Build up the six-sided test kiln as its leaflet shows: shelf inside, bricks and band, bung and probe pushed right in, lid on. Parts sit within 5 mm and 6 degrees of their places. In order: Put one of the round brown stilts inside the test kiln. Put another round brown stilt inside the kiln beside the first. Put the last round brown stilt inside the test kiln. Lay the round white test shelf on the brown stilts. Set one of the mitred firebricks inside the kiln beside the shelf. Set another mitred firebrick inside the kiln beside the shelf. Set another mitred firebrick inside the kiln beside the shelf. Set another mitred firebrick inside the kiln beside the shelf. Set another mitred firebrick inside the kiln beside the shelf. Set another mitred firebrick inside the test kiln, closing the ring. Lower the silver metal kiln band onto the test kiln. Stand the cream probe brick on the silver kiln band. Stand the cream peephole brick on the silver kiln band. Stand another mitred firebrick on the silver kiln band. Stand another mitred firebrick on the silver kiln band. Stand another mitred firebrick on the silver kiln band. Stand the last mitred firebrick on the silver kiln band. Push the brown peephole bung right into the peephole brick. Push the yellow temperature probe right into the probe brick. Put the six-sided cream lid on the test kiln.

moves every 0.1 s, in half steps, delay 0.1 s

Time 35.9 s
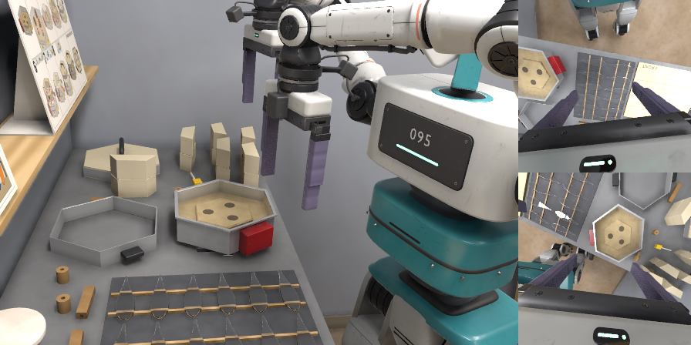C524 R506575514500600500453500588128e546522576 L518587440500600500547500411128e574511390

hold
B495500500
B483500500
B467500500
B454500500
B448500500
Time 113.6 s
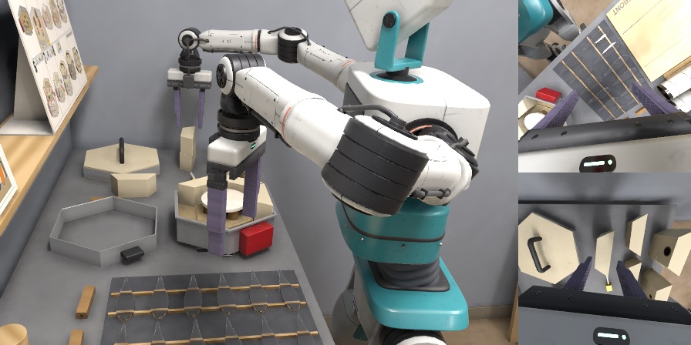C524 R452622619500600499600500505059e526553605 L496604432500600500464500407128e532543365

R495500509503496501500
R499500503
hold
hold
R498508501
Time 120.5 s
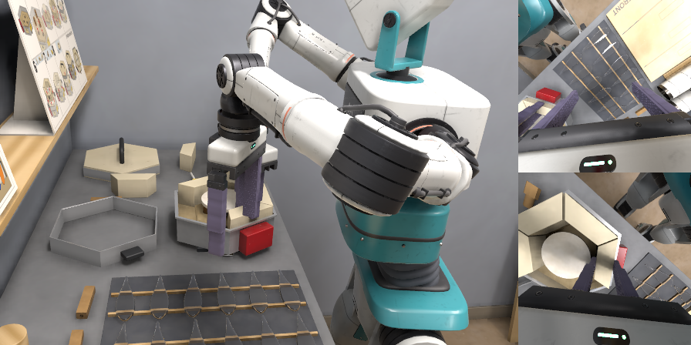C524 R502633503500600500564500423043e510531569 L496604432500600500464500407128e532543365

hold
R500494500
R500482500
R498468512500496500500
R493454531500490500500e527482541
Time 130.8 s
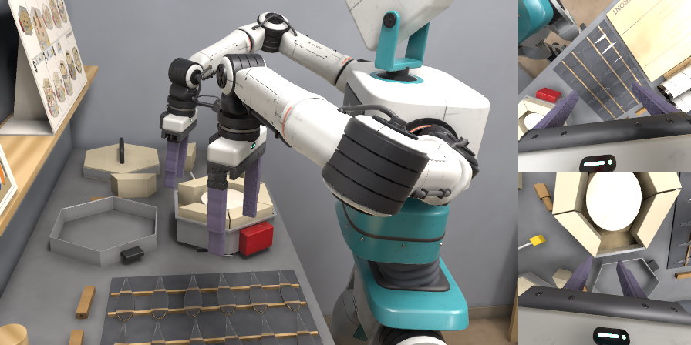C524 R451627531488599498489496401059e511543584 L496604432500600500464500407128e532543365

R419506593503480514500
R419506593503480514500
R418506591503480514500
R425514582503482512500
R439524568504484509500
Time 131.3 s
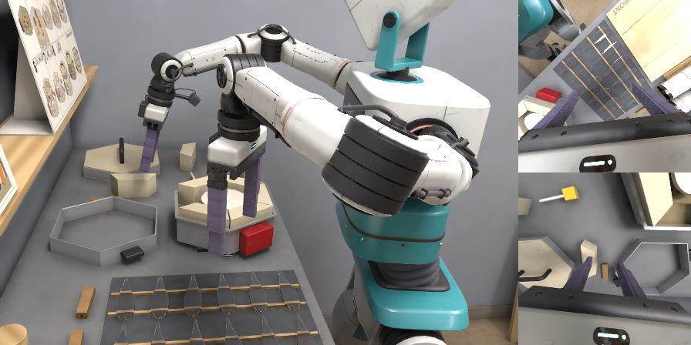C524 R430630556478597496508498400059e512551589 L496604432500600500464500407128e532543365

R458530545503490507500
R480528519502496506500
R493520505
R500510500
R499502498
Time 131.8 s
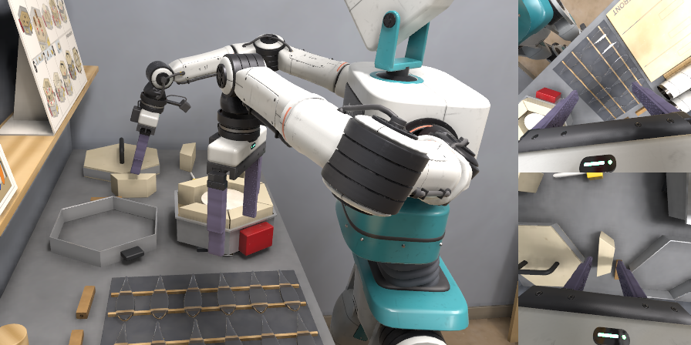C524 R424636562475597497512500401059e510556589 L496604432500600500464500407128e532543365

hold
hold
R497508497500496500500
R494516496500494500500
R492526497500494500500e494510491
R491532499e491512489
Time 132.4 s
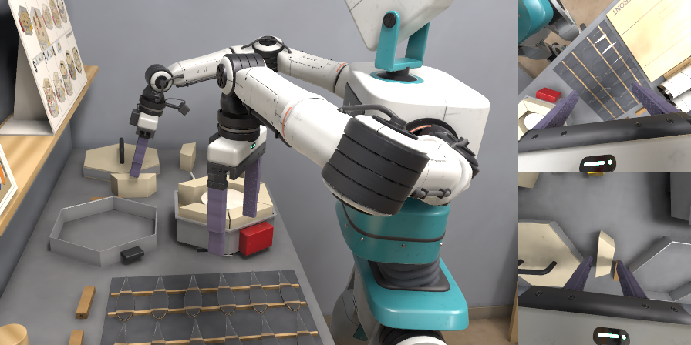C524 R423639561475597496516500401059e509557588 L496604432500600500464500407128e532543365

R491528499500498500500
R495518498
R497508499
hold
hold
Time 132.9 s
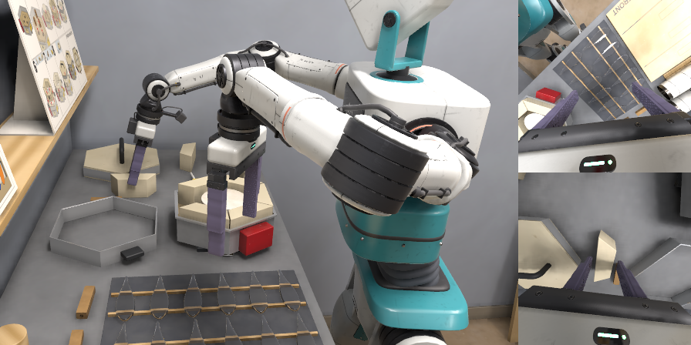C524 R421643561475597496517500401059e508560586 L496604432500600500464500407128e532543365

R500500500500500500460
R501500502500500500460
R500500500500500500460
R500500500500500500460
R500500500500500500490
R500500500500500500490
R500500500500500500490
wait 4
R500488500
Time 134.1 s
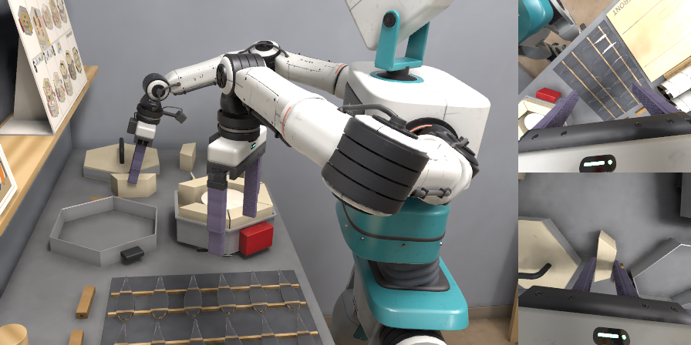C524 R421643561475597496517500401040e508560586 L496604432500600500464500407128e532543365

R503472497500496500500
R515450483501482497500
R534438467502466495500
R554436446504444494500
R570440433505428491500
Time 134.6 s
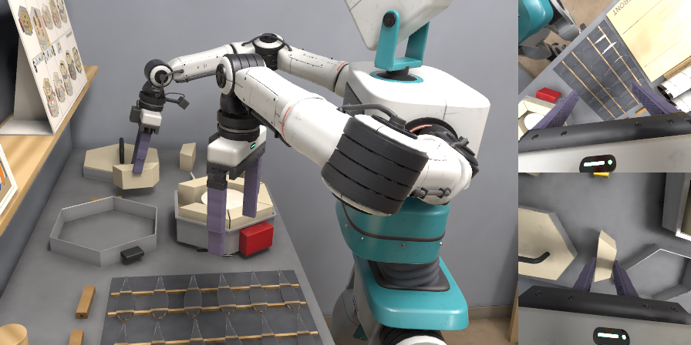C524 R428631554479597492542501409040e511553589 L496604432500600500464500407128e532543365

R578442426503420492500
R579442423500418494500
R581442422498416494500e510476503
R581440422496416495500e508476499
R581442422493418499500e503482497
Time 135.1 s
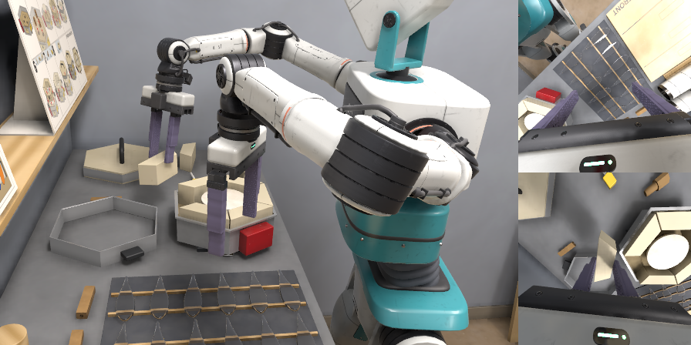C524 R450615534494598482594500465040e514546591 L496604432500600500464500407128e532543365

R577450424491420499500e500490496
R566484433491434499500e495502493
R548518442492454501500
R526532462494474500500
R510526483
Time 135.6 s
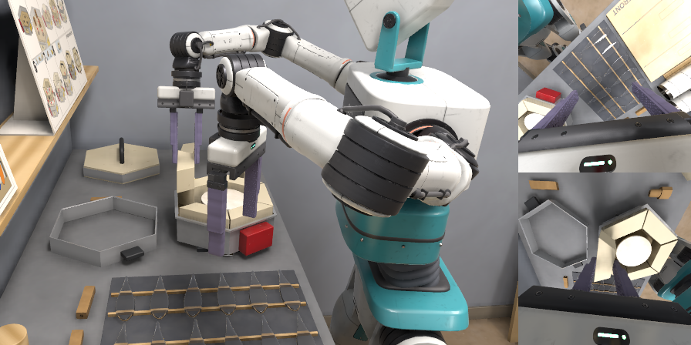C524 R465613517504597475599500517040e513547590 L496604432500600500464500407128e532543365

R504516494
hold
hold
R498498501500500500500
hold
R500500500
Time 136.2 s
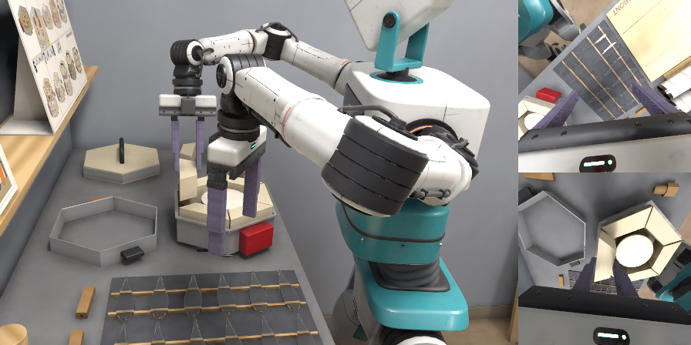C524 R465615517504597475599500517040e513548590 L496604432500600500464500407128e532543365

R499508498
R499520498
R499532498
R500540500
R499542503
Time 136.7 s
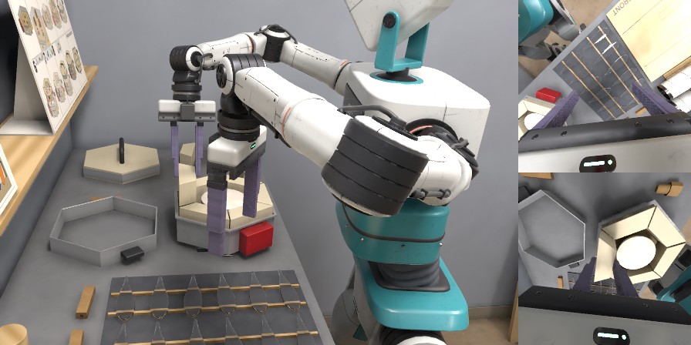C524 R465620516505597475599500517040e512551590 L496604432500600500464500407128e532543365

R500542500
R500538500
R500532500
R500524500
R500516500
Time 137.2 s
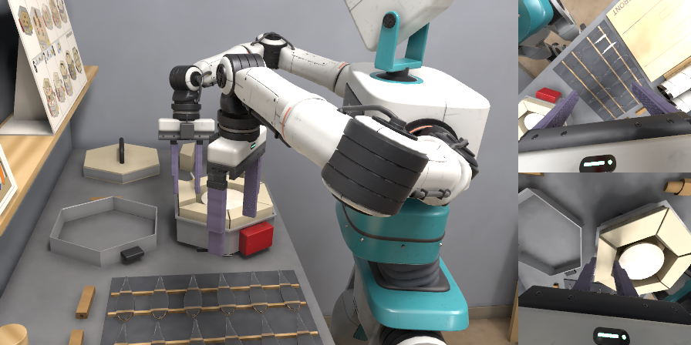C524 R465631516505597475599500517040e511556590 L496604432500600500464500407128e532543365

hold
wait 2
R500500500500500500510
R500500500500500500508
hold
hold
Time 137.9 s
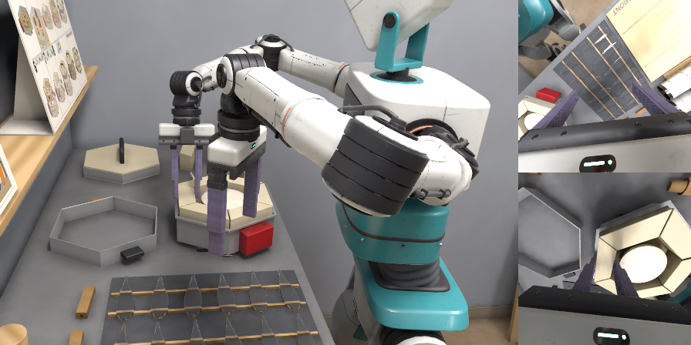C524 R465632516504597475599500517050e511556590 L496604432500600500464500407128e532543365

hold
hold
R501494502 L497502503500494500460
R500482504 L489508509500484500460
R487466512498506501500 L476516520500468500460
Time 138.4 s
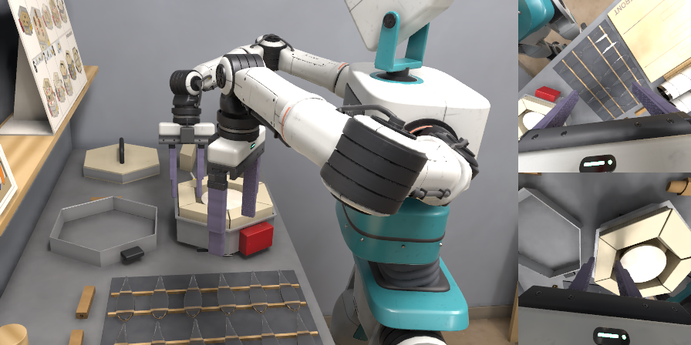C524 R465630517504597475599500517048e511555590 L495605432500600500470500405119e531543366

R468452522498516505500e513476510 L462524535500448500460e462486535
R438464527493532509477e512482513 L449532544500432500467e454484547
R404500530488550513500e506506510 L442538549500422500500e449490555
R383530530483562516500e501526508 L439540552500418500500e448496560
R376540528476564516500e499534507 L437538553500416500500e451498561
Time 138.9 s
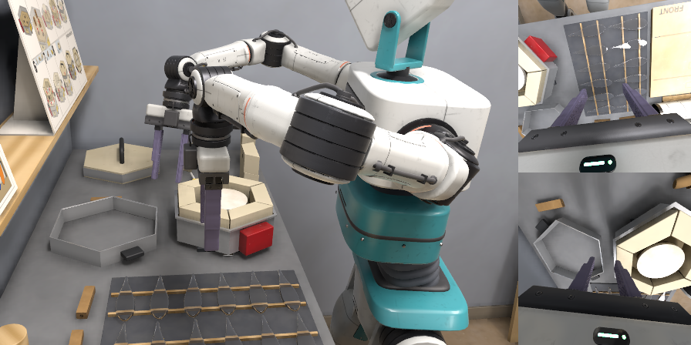C524 R445627524485594468598509481037e513555592 L481614444501600500533499406064e518540379

R377540528472564516500e497538503 L439538552501416502500e454502562
R379538527467562515500 L440540554501418502500e457504565
R388536526467556513500 L439540552501418502500
R401530522468548513500 L437540553501416502500
R425522517474536510500 L437540553501416502500
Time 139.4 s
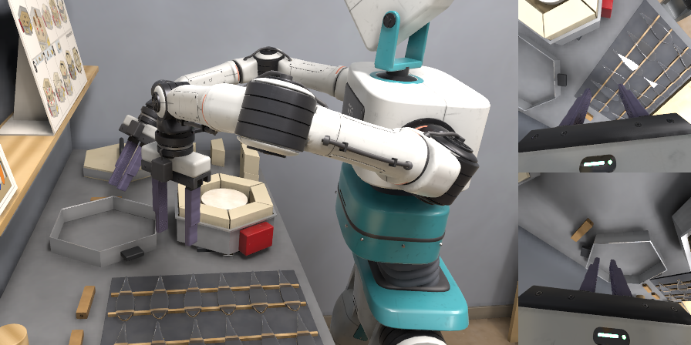C524 R414636531455579459572505431025e510567591 L465625459501600500591499458065e506542398

R452514510483522507500 L439538552501418502500
R474508504491512504500 L439538552501418502500
L438538555501418502500
R498500501 L439538552499420503500
L444536548499426503500
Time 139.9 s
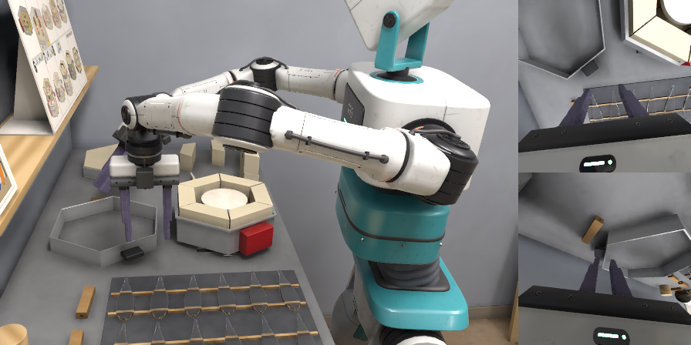C524 R407638532449575457564500423025e510571589 L448636474501600500594499534065e498551421

L456528539501440504500
L469518525501460504500
L484510513501478502500
L493504505
L498500501501498502500
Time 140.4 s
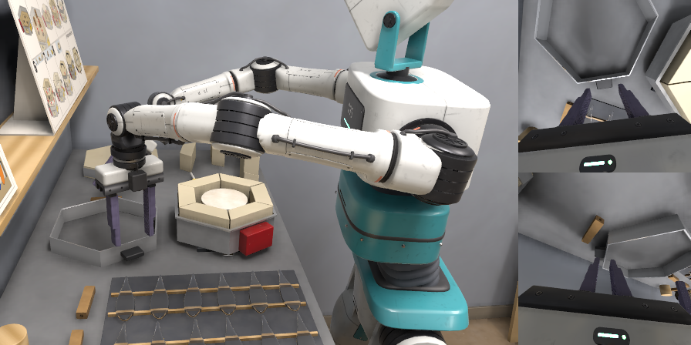C524 R407638533449574457564500423025e510571589 L441641480501600500577500564065e497558432

hold
hold
R491506493 L498512501
R483514485 L498528501
R478526479 L498544501
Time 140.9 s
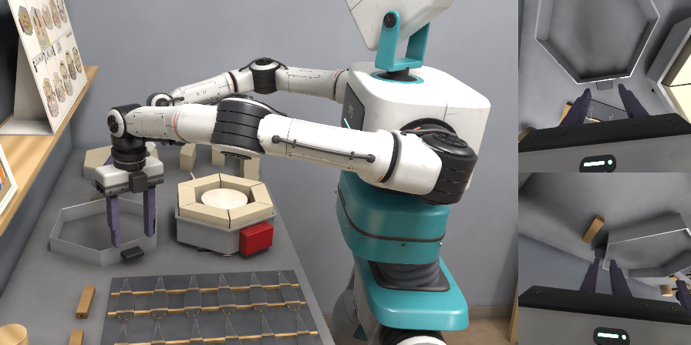C524 R405640531449574457564500423025e508572587 L441643480500600500577500564065e497559432

R475534480 L500552500
R478528483 L501542502
R487518490 L501526502
R496508495 L501512502
L500504500
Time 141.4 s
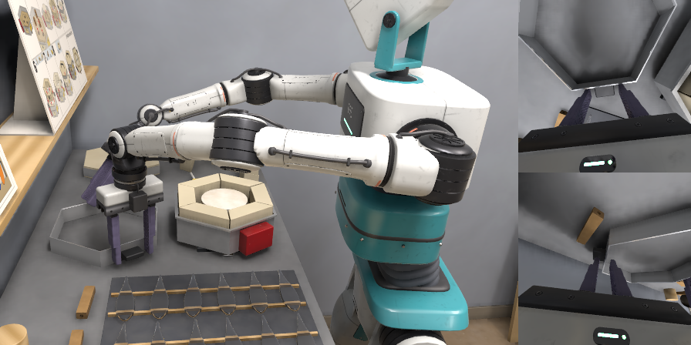C524 R401646527449575457564500423025e505577579 L441653480500600500577500564065e497565434

hold
R498500501500500500476 L500500500500500500460
L500498500500500500460
L500500500500500500460
L500500500
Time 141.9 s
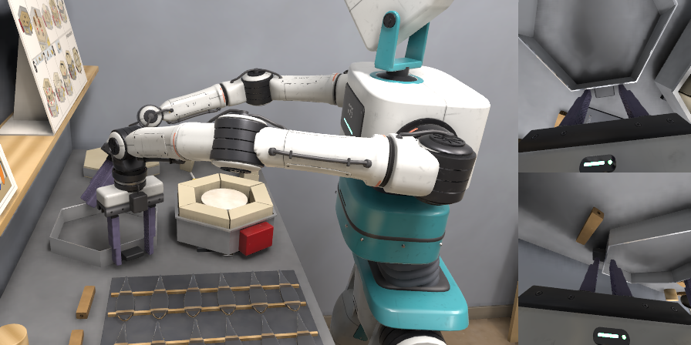C524 R401646527449574457564500423003e505577579 L441653480500600500577500564065e497565434

L500500500
L500500500500500500460
L500500500500500500490
L500500500500500500490
L500500500500500500490
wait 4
R500488500 L500488500
R501472502 L500472500e501474502
R498444501 L500446500e501462497
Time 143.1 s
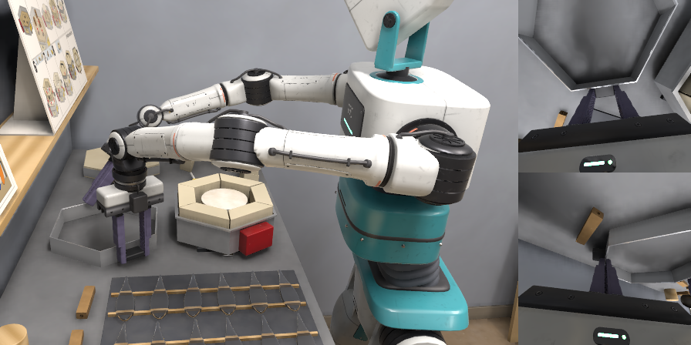C524 R401645527449575457564500423003e505576580 L441651480500600500577500564044e497563434

R502422499 L502422499
R504410500 L504410499
R510408503 L509408501
R527416508 L526416507
R548426511 L548426511
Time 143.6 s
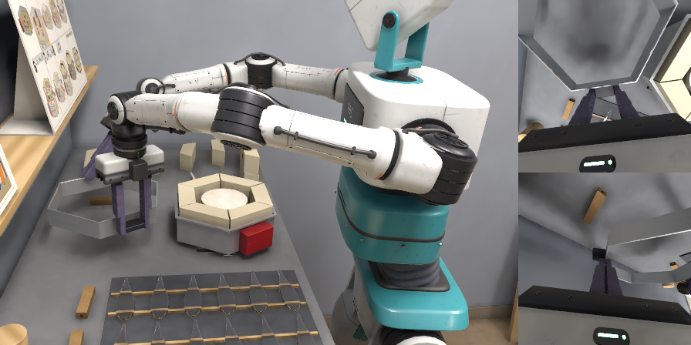C524 R402623527449575458564500423003e507563586 L442630481500600500577500564044e498549430

R569448515e547456563 L570448513
R583470518e555464566 L584470516
R590490520 L591490517499500498500
R591500522 L592498519
R593504521 L592502519e514468488
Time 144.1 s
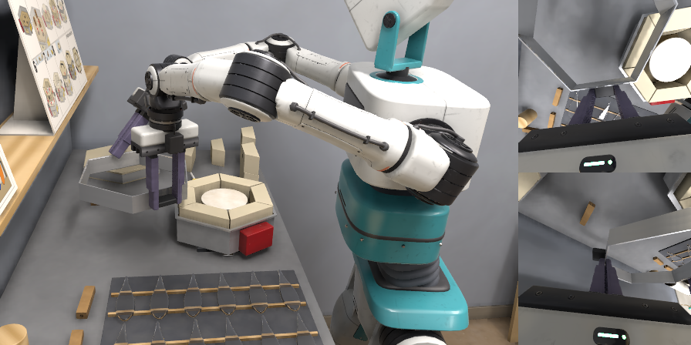C524 R423614532448574457564500423003e522556603 L463621485499600500577501564044e503537422

R592502519 L593502517e515468494
R592502519 L593502517
R590504520 L592502519
R591504522 L592502519
R591504522 L592502519
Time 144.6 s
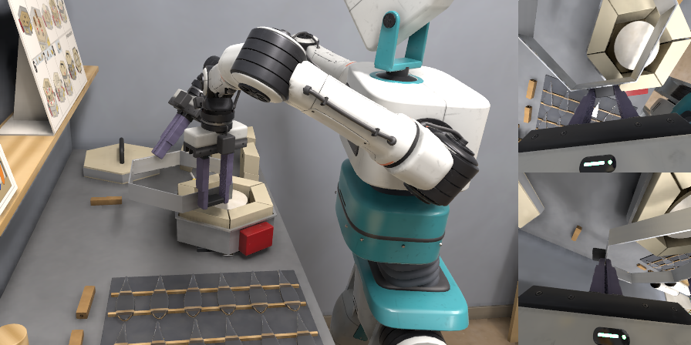C524 R448615537449574457564500423003e542558616 L488622490499600500577501564044e506529422

R585502520500500500500 L587502517
R578502516 L580502515
R556500512 L558500511
R533500508 L535500507e508488514
R515500505 L516500502
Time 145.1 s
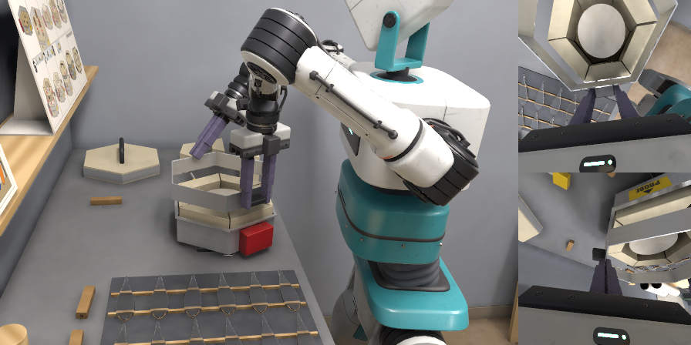C524 R468615541448574457564500423003e558563622 L508622495499600500577501564044e509524426

hold
hold
hold
R498504501500500500500 L500504500
R496512501 L500510500499500498500
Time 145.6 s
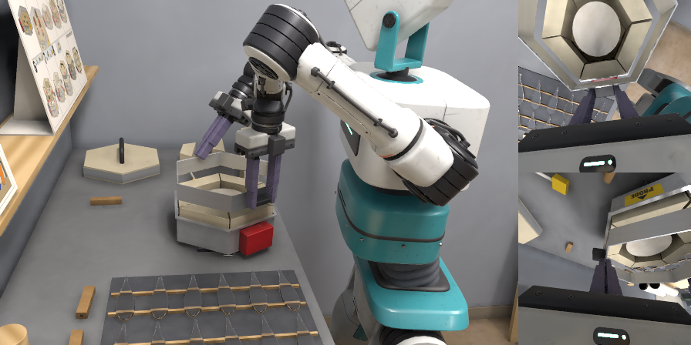C524 R469616542449575457564500423003e558563622 L509623495500600500577500564044e509524426

R498516501 L500514500
R498514501500500500500 L500514500499500498500
R500514500 L502514499
R500514500 L501516497
R501514502 L502516499
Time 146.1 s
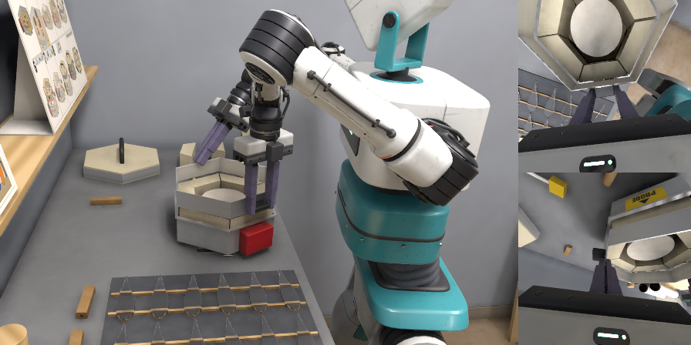C524 R469621542450575457564499423003e557564622 L509627495500600500577499564044e508526427

R501514502 L502516499
R503516501 L502518499
R502518499e497496497 L501518497
R500516500 L501518497
R500512500 L502514499
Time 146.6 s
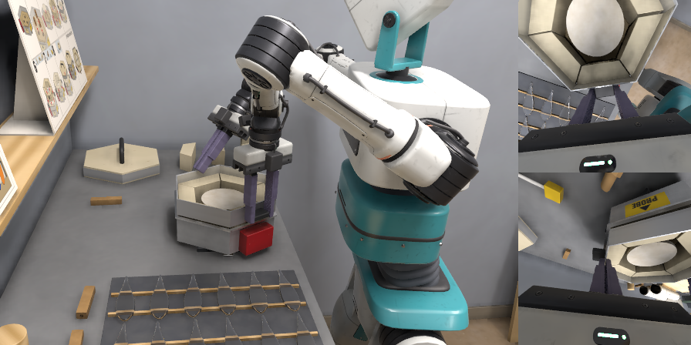C524 R469626542450575457564499423003e556563622 L509632495500600501577499564044e506528429

R501508502 L502508499
hold
R501504502
hold
R500500500500500500500 L500498500500500500500
hold
hold
hold
R500498500
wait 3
R500498500500500500510 L500498500500500500510
R500500500500500500509 L500500500500500500509
hold
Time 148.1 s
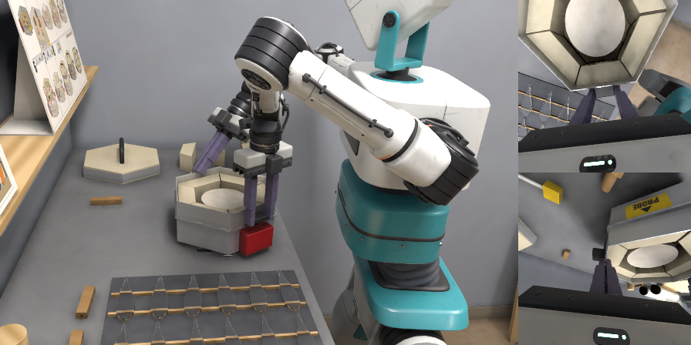C524 R469626542449574457564499423003e556564622 L509633495500600500577500564044e506529429

hold
hold
hold
hold
R502494499 L502492499
R503486501 L502482499
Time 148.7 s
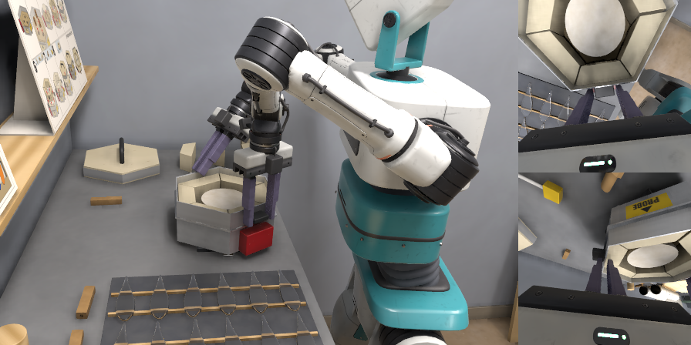C524 R469626542449574457564499423012e557564622 L509633495500600500577500564053e507528429

R507472512506496500500 L503462486
R517458526516488498540 L506440465
R535466550530474494540 L513432435
R556490581544458491540 L518440405
R568506600550446486540 L520446389
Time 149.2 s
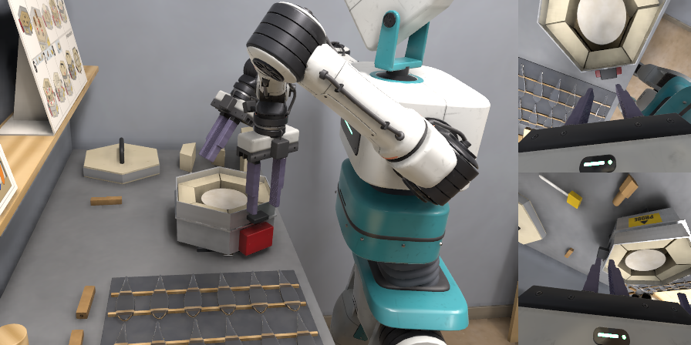C524 R476619553459584465578512438039e563564623 L511618481499600501577500564053e513521411

R572510605551442482500 L521448386e558486377
R573510606547440479500 L520452395e563496388
R571510607544438476500 L520458406e562508402
R566508599538444476500 L514468428
R554504582530452477500 L508480451
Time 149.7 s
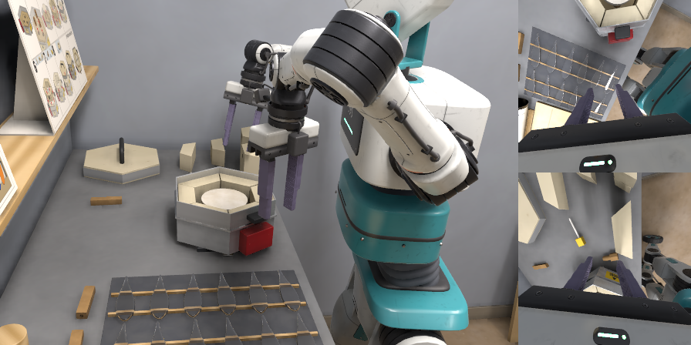C524 R495621581488599489599511495058e568565624 L516606455499600501577500564053e529522382

R540504562522464480500 L505490474
R525504542514478486500
R513502523508488493500
hold
hold
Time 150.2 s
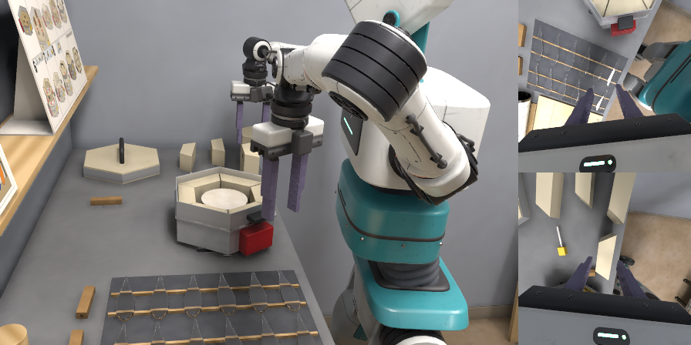C524 R502622591500600499599501515058e569565624 L517604452500600500577500564053e531522379

hold
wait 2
R500502500
hold
hold
R499502503
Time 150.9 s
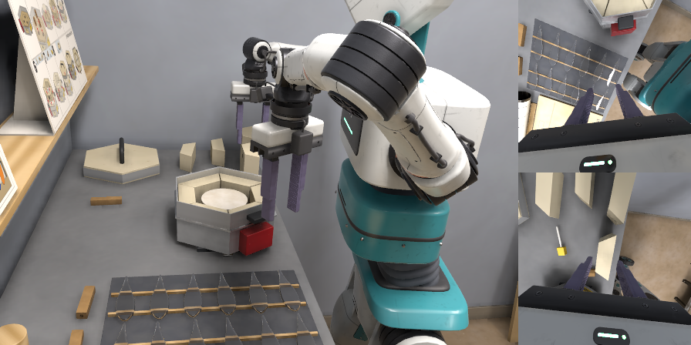C524 R502622591500600500599500515058e568565624 L517605451500600500577500564053e531522379

R499512503
R499524503
R499538503
R499546503
R500538500
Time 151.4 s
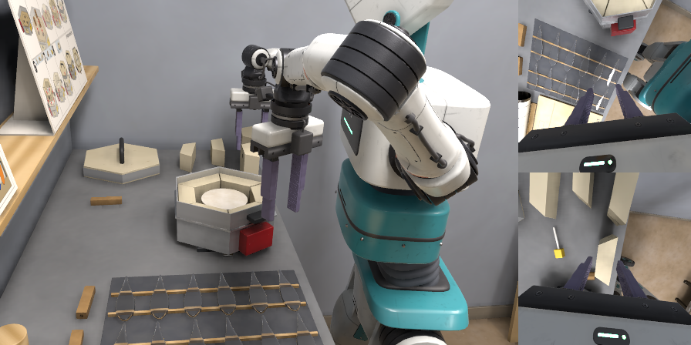C524 R501630591500600500599500515058e569566624 L517605451500600500577500564053e531522379

R500524500
R500512500
hold
hold
R500498500502500499460
